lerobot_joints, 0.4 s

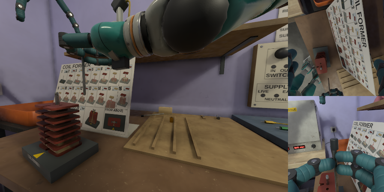R joints 135 51 -106 139 -19 -58 -146, 431 128 255, 51 86 -3, 86 -51 -2, 0, tips 0 -10 129, 12 7 130, -12 7 130. L joints 153 72 -89 67 -68 110 -10, 563 292 400, 14 -5 -99, 75 -64 14, 126, tips 0 75 145, 12 -74 147, -12 -74 147. Torso joints 355. Base. Head -3 6. Camera 183 -5 180, 99 -6 -10, -6 -100 0
{"right_j1.pos": 134.9, "right_j2.pos": 51.2, "right_j3.pos": -105.6, "right_j4.pos": 139.2, "right_j5.pos": -18.9, "right_j6.pos": -58.1, "right_j7.pos": -145.7, "right_grip.pos": 0, "right_thumb_x.pos": 0.0, "right_thumb_y.pos": -9.9, "right_thumb_z.pos": 129.3, "right_index_x.pos": 11.5, "right_index_y.pos": 7.4, "right_index_z.pos": 129.9, "right_middle_x.pos": -11.5, "right_middle_y.pos": 7.3, "right_middle_z.pos": 130.0, "left_j1.pos": 152.8, "left_j2.pos": 72.1, "left_j3.pos": -88.7, "left_j4.pos": 66.5, "left_j5.pos": -68.3, "left_j6.pos": 109.8, "left_j7.pos": -9.9, "left_grip.pos": 100, "left_thumb_x.pos": 0.0, "left_thumb_y.pos": 75.1, "left_thumb_z.pos": 145.4, "left_index_x.pos": 11.5, "left_index_y.pos": -74.0, "left_index_z.pos": 146.6, "left_middle_x.pos": -11.5, "left_middle_y.pos": -74.0, "left_middle_z.pos": 146.6, "t1.pos": 354.8, "forward.pos": 0.0, "left.pos": 0.0, "turn_left.pos": 0.0, "pan.pos": -3.4, "tilt.pos": 5.6}

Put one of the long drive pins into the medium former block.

{"right_j1.pos": 137.4, "right_j2.pos": 36.0, "right_j3.pos": -101.3, "right_j4.pos": 132.5, "right_j5.pos": -9.0, "right_j6.pos": -67.4, "right_j7.pos": -148.0, "right_grip.pos": 0, "right_thumb_x.pos": 0.0, "right_thumb_y.pos": -7.7, "right_thumb_z.pos": 127.6, "right_index_x.pos": 11.5, "right_index_y.pos": 5.4, "right_index_z.pos": 128.9, "right_middle_x.pos": -11.5, "right_middle_y.pos": 5.2, "right_middle_z.pos": 128.9, "left_j1.pos": 152.8, "left_j2.pos": 72.0, "left_j3.pos": -88.7, "left_j4.pos": 66.5, "left_j5.pos": -68.3, "left_j6.pos": 109.8, "left_j7.pos": -9.9, "left_grip.pos": 100, "left_thumb_x.pos": 0.0, "left_thumb_y.pos": 75.1, "left_thumb_z.pos": 145.4, "left_index_x.pos": 11.5, "left_index_y.pos": -74.0, "left_index_z.pos": 146.6, "left_middle_x.pos": -11.5, "left_middle_y.pos": -74.0, "left_middle_z.pos": 146.6, "t1.pos": 354.8, "forward.pos": 0.0, "left.pos": -0.1, "turn_left.pos": 0.0, "pan.pos": -3.5, "tilt.pos": 5.7}
